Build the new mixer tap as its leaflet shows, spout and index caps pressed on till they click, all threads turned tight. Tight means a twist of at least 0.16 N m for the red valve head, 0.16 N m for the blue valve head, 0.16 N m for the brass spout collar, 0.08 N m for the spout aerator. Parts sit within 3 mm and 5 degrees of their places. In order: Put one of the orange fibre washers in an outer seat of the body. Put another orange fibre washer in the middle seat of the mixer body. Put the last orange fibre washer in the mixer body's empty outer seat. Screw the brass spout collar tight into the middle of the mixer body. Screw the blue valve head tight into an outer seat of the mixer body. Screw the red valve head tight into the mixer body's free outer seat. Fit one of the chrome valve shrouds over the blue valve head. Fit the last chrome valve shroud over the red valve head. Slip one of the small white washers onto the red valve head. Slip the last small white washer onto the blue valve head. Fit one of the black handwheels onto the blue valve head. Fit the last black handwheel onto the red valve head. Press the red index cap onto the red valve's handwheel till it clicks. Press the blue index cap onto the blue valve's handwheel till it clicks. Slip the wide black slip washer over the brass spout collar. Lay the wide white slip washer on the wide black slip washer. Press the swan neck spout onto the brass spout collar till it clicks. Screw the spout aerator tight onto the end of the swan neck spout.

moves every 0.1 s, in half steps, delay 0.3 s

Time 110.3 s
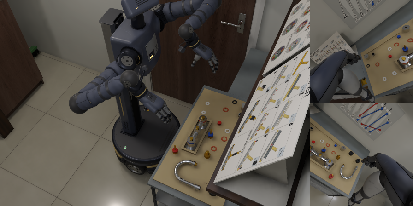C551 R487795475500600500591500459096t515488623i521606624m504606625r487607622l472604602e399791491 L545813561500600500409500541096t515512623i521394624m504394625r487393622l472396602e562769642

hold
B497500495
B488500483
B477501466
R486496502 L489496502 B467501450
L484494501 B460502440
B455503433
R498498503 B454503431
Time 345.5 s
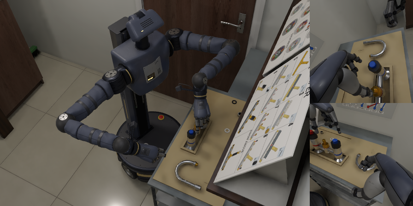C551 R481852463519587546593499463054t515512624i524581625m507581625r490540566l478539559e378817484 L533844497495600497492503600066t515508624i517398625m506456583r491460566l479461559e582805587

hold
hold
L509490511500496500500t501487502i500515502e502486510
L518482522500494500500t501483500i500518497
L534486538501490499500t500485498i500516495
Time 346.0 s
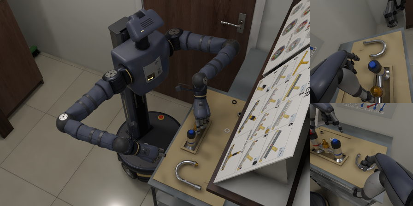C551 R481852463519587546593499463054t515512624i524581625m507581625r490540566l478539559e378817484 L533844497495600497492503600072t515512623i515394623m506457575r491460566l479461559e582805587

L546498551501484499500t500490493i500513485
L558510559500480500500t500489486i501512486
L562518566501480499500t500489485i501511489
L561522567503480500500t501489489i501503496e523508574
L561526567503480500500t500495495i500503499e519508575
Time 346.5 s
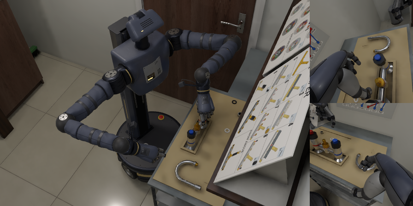C551 R481852463519587546593499463054t515512624i524581625m507581625r490540566l478539559e378817484 L541842506496600497482502598041t515493620i515418615m506457574r491460566l479461559e588804598

L561528564503480500500
L561530564501480499500t500499499
L561532564501480499500t501494498i501505498m500500498r500500498l500500499
L559534563503482500500t500499499i500502499m500500499r499500500l500500501
L559536563503482500500t500499500i500499500m500500501l500500501
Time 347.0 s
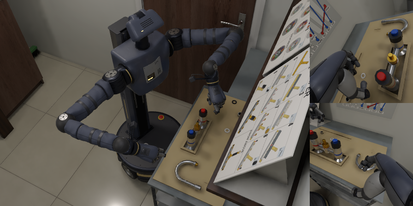C551 R481852463519587546593499463054t515512624i524581625m507581625r490540566l478539559e378817484 L558849524497600497463501593025t516482607i516426608m506457574r491460566l479461559e593808620

L559536563503480497500m500500501r500500501l500500501e496514574
L556538563501480499500t500501501
L556540560501482499500
L556546560501482499500
L553546558501482499500
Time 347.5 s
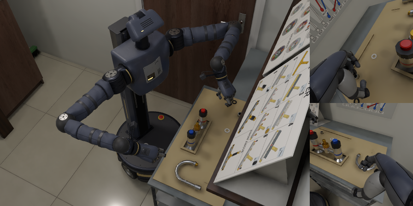C551 R481852463519587546593499463054t515512624i524581625m507581625r490540566l478539559e378817484 L574859541499600498447501585022t516479606i517427607m506457574r490460566l479461560e592814640

L549546551501484499500
L541544544501486499500
L529542531503490500500
L518538519501494501500
L509522508
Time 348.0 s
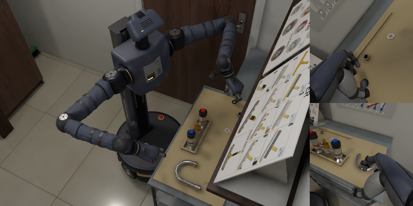C551 R481852463519587546593499463054t515512624i524581625m507581625r490540566l478539559e378817484 L589871556499600499434500575023t516480607i517427607m506457574r490460566l479461560e588819656

hold
L500500500
hold
hold
hold
hold
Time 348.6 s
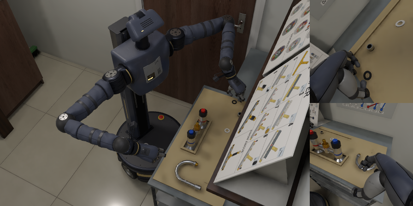C551 R481852463519587546593499463054t515512624i524581625m507581625r490540566l478539559e378817484 L592877560499600500431499572023t516480607i517427607m506457574r490460566l479461560e587821658

hold
L499500499
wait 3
L500518500500500497500
L500536500
L500540500501498499500e504506493
L501532501e502504494
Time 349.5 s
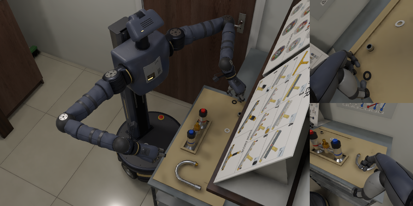C551 R481852463519587546593499463054t515512624i524581625m507581625r490540566l478539559e378817484 L592878560499600500431500572023t516480607i517427607m506457574r490460566l479461560e587821658

L500518500e501504499
hold
hold
Lt501495500i500504501
hold
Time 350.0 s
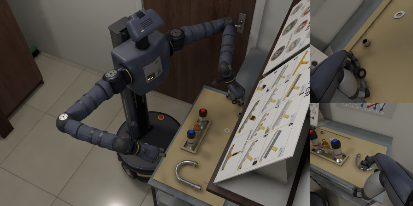C551 R481852463519587546593499463054t515512624i524581625m507581625r490540566l478539559e378817484 L592886560501600500430500572023t516480607i517427607m506457574r490460566l479461560e588823657

Li501505501
Lt500497500i500505500
Li501505500
Li500505500
Lt501498500i501505500
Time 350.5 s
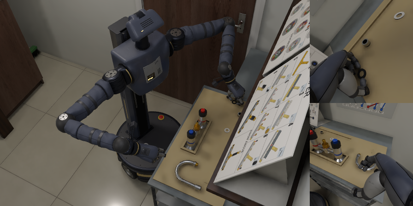C551 R481852463519587546593499463054t515512624i524581625m507581625r490540566l478539559e378817484 L592886560501600500430500572016t517475607i517431608m506457574r490460566l479461560e588823657

Lt501497500i501505500
Lt501496500i501505500
Lt500500499i500501499
Lt500497498i500503498m500500498r500500499l500500498
Lt500495497i501506497m500500497r500500497l501500497
